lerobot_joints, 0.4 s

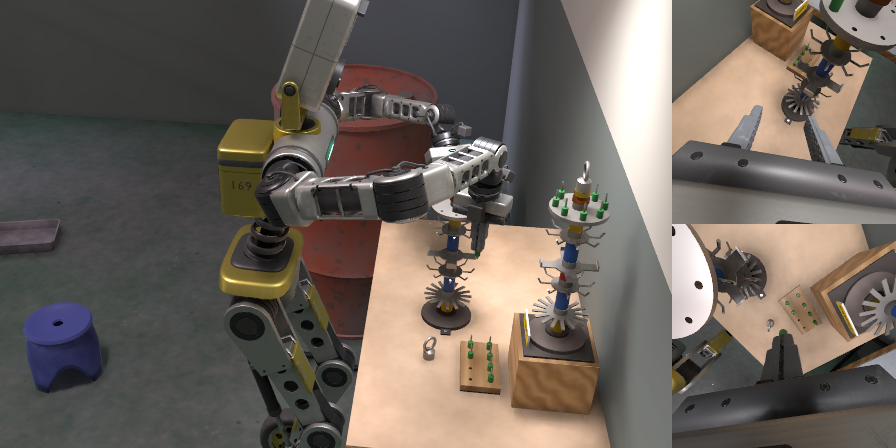R joints 115 33 -108 98 -70 84 -7, 444 -127 288, 0 -1 -100, 93 -38 0, 2. L joints 39 68 -38 125 -86 58 -23, 406 158 247, 28 -67 -68, -92 -39 0, 56. Torso joints 426. Base. Camera 339 -1601 1205, -11 85 -52, 99 14 1
{"right_j1.pos": 115.1, "right_j2.pos": 32.7, "right_j3.pos": -108.4, "right_j4.pos": 98.3, "right_j5.pos": -69.9, "right_j6.pos": 83.5, "right_j7.pos": -7.0, "right_grip.pos": 2, "left_j1.pos": 39.3, "left_j2.pos": 67.6, "left_j3.pos": -38.1, "left_j4.pos": 124.8, "left_j5.pos": -85.8, "left_j6.pos": 58.4, "left_j7.pos": -22.5, "left_grip.pos": 51, "t1.pos": 425.5, "forward.pos": 0.0, "left.pos": 0.0, "turn_left.pos": 0.0}

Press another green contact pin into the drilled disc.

{"right_j1.pos": 120.1, "right_j2.pos": 21.6, "right_j3.pos": -101.4, "right_j4.pos": 87.5, "right_j5.pos": -62.2, "right_j6.pos": 92.3, "right_j7.pos": -6.9, "right_grip.pos": 0, "left_j1.pos": 39.3, "left_j2.pos": 67.6, "left_j3.pos": -38.0, "left_j4.pos": 124.7, "left_j5.pos": -85.7, "left_j6.pos": 58.4, "left_j7.pos": -22.6, "left_grip.pos": 51, "t1.pos": 425.5, "forward.pos": -0.2, "left.pos": 0.0, "turn_left.pos": 0.0}
